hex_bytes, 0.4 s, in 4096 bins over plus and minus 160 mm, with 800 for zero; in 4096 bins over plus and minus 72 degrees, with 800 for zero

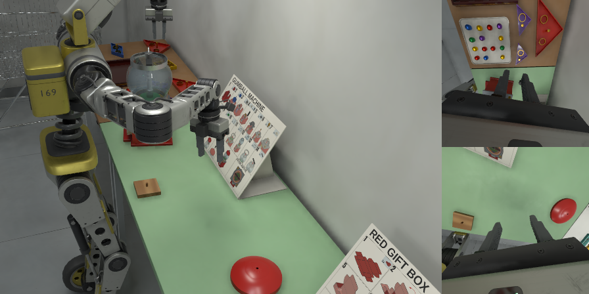R 12 798 1189, 9 99 -12, 81 -14 -58, 60. L -223 707 1941, 0 100 0, 99 0 13, 26. Base. Camera 1024, 3 54 84, 100 -5 0

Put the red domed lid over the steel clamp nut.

604BB2A3B7E57E75F7750800800800800800800C32800800800
